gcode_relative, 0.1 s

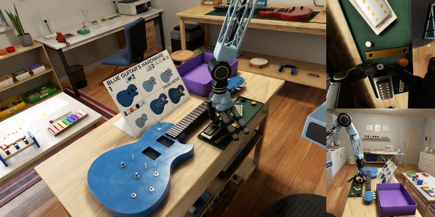R 521 187 17, -6 0 -100, -99 9 6, 15, tips 0 -20 158, 30 125 157, 0 18 160, -30 125 157. Camera -12 812 698, 70 -43 -57, -59 -80 -12

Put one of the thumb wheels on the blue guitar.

G91 G1 X-0.2 Y-0.1 Z-0.9 A0.0 B0.0 C0.0 S15.0
